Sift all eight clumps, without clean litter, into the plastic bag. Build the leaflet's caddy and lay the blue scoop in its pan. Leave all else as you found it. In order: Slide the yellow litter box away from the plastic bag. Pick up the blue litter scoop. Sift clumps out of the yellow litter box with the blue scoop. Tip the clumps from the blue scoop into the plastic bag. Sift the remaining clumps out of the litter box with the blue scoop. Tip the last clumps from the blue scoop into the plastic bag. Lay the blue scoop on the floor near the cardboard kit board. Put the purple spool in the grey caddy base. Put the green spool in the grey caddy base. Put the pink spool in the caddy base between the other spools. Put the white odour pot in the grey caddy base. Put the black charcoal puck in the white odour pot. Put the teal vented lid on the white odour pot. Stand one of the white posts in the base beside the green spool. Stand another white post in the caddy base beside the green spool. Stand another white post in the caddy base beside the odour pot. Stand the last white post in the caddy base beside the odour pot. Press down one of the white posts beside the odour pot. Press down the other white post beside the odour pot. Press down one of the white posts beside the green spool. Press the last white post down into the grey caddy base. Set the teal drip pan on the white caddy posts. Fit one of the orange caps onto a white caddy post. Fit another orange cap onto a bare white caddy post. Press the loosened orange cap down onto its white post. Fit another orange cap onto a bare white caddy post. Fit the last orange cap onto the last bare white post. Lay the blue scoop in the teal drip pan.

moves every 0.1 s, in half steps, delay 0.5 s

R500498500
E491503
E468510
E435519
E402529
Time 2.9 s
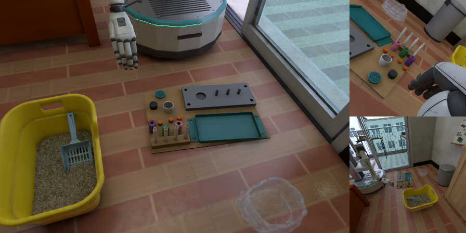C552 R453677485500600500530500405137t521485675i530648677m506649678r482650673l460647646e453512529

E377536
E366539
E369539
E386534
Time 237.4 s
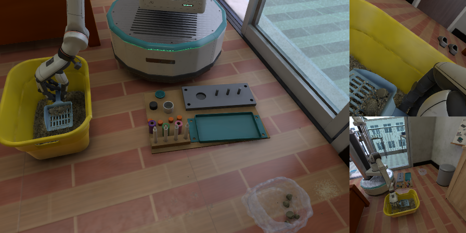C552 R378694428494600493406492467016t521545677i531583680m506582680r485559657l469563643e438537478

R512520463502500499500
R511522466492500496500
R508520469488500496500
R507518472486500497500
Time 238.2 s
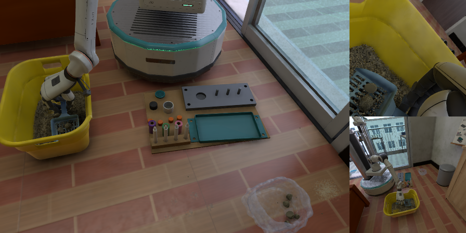C552 R386700414489599512406493467016t521545677i531583680m506583680r485559657l469563643e450547464

R501504502485500495500r500501500
R500502504485502495500r499502500
R497502503485502495500r499503501
R497502503488500496500r499503502
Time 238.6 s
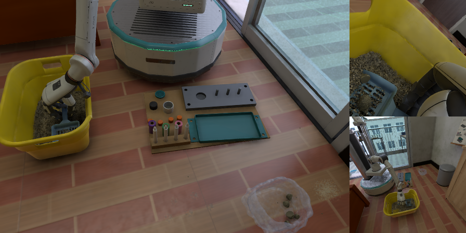C552 R387703410492600504406493467016t520545677i531583680m506582680r485559657l469563643e449549464

R499502503488500496500r499503503
R498502501485500495500r500503504
R499502503485500495500
R499502503485500495500
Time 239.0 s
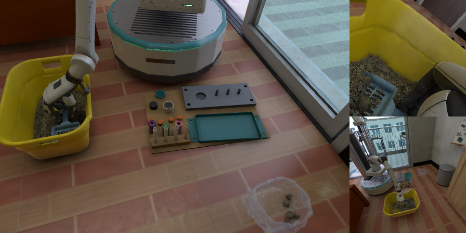C552 R387705410495600493405493469016t520545677i531583680m506582679r485559656l469563643e446550466

R498500501483500496500
R497500499483500494500
R497500499483500494500
R497500499483500494500
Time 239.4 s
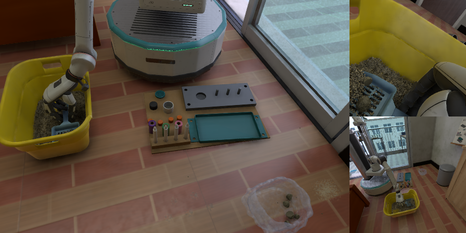C552 R387706410498599485405494469016t520545677i531583680m506583679r485560657l469563643e444550467

R497500499485500493500
R494494496483500496500
R490486491482500498500
R488482490484502497500
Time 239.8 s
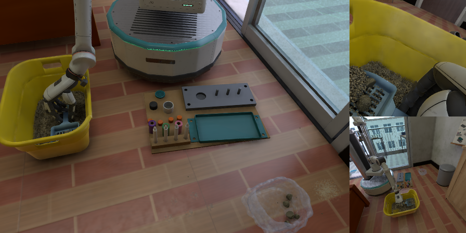C552 R387706409502596473405494470016t520545677i531583680m506583680r485560657l469563643e440552470

R488482490486502497500
R492486495
R497492499496500500500
hold
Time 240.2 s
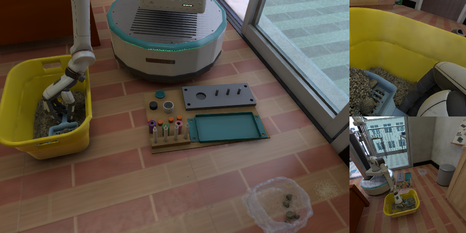C552 R386706408505593464405494470016t520545677i531583680m506583680r485560658l469563643e438553472

hold
hold
hold
hold
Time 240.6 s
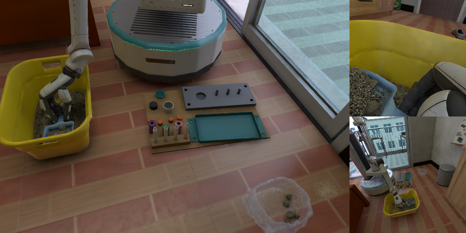C552 R384703406506590457404493471016t520546677i531583680m506583680r485560658l469563643e436553473

hold
hold
R500496500500500500500
hold
